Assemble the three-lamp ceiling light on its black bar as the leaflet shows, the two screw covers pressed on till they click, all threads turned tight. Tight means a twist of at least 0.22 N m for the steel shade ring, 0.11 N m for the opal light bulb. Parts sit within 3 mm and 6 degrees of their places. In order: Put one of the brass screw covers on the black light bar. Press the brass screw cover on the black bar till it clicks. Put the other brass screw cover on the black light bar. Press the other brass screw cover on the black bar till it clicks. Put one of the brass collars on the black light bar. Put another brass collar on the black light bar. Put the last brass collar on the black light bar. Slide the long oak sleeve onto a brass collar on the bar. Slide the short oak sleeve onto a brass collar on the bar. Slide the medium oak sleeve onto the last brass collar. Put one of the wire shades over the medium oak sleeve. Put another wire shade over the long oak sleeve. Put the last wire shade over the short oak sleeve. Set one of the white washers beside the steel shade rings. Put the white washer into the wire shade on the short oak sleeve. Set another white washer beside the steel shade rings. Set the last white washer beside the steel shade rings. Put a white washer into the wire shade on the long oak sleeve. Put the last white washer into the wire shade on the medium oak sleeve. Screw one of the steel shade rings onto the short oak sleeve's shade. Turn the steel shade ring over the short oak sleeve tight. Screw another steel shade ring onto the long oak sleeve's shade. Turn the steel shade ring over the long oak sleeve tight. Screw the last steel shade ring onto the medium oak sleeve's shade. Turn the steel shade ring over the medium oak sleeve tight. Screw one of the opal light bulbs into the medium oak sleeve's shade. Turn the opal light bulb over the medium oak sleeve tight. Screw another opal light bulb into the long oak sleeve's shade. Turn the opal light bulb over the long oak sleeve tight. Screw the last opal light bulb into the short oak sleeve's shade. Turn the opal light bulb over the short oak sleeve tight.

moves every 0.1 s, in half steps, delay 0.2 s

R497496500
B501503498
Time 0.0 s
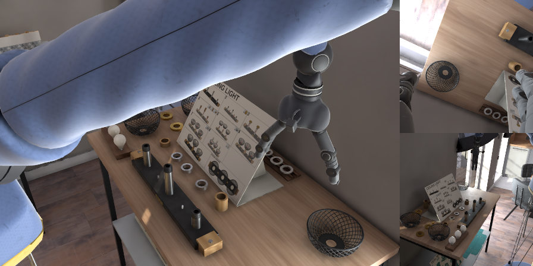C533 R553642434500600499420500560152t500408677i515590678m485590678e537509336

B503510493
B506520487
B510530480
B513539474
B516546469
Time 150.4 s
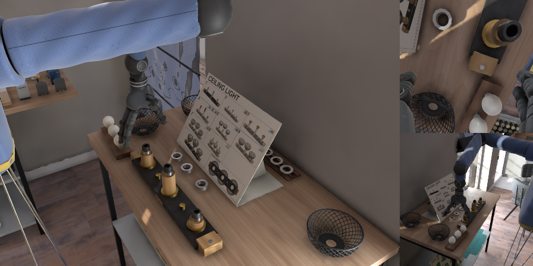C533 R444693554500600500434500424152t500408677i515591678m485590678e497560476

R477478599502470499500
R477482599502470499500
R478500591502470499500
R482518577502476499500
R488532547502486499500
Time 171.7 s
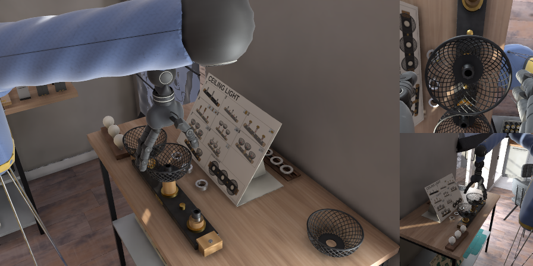C533 R474672487500600500414500448152t500408677i515591678m485590678e500544392

R592496460
R598512460e487514448
R595516460
R594514461
R595516460
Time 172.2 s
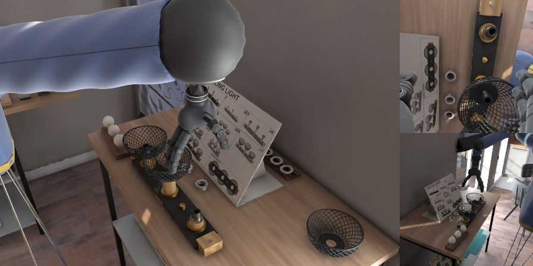C533 R500671476499600501414499448152t500408677i515591678m485590678e496545376

R592516460
R591516461e497512487
R594514461499500496500e498506491
R594514461e500510497
R592516460
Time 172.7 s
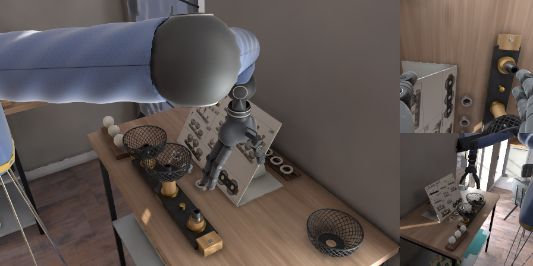C533 R527676465499600500414499448152t500408677i515591678m485590678e494549370

R595516460
R595514460
R597516459e511512522
R595516460e512516524
R596514462e515536524
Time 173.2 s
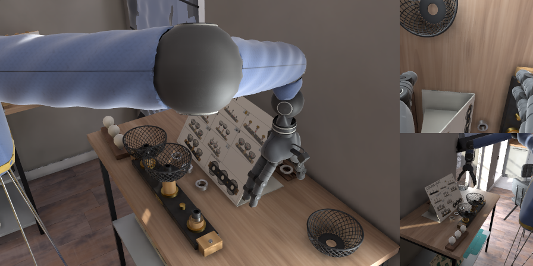C533 R554682453499600500414499448152t500408677i515591678m485590678e496552372

R595516460e516540528
R592518460
R588524464
R576532469
R550538481e517546541
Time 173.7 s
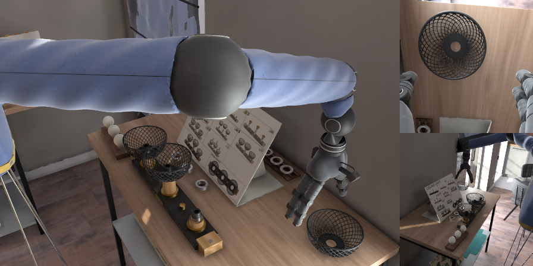C533 R581688442499600500414499448152t500408677i515591678m485590678e500560380

R522538492e511550525
R506522498e506536513
R498504501e504520507
hold
hold
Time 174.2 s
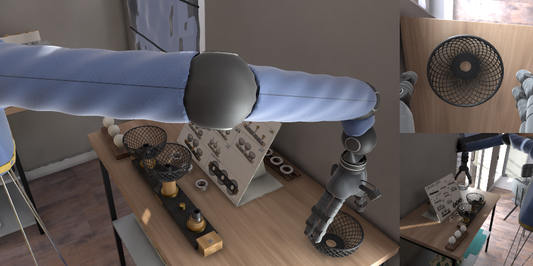C533 R589695439500600500414500448152t500408677i515591678m485590678e502567384

hold
hold
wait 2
R497496503
hold
R496496501
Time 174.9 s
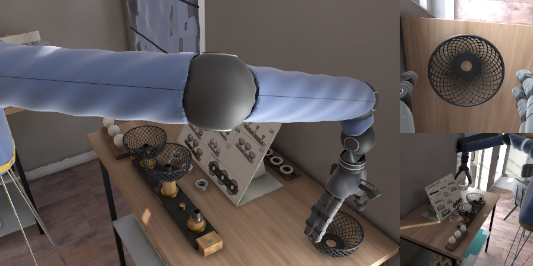C533 R588695439500600500414500448152t500408677i515591678m485590678e502567384

hold
R497504500
R498520501
R497532503
R497538503
R496534501
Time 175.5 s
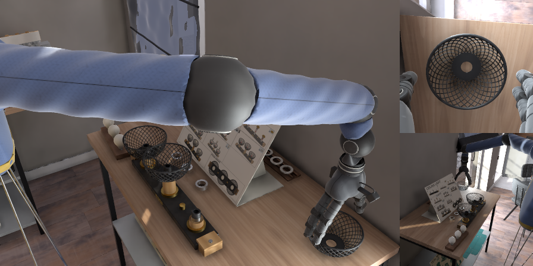C533 R589701439500600500414500448152t500408677i515591678m485590678e502570386

R496524498
R497510500
hold
hold
Rt500504500i500496500m500496500
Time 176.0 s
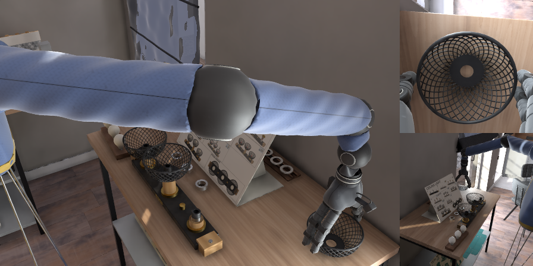C533 R588706439500600500414500448152t500408677i515591678m485590678e502573387

Rt500505500i500495500m500495500
R497498500i500495500
Rt500504500i500496500m500496500
Rt500504500i500496500m500496500
Ri500496500m500496500
Rt500500499i500499500m500496500
Rt500502501i500499501m500499501
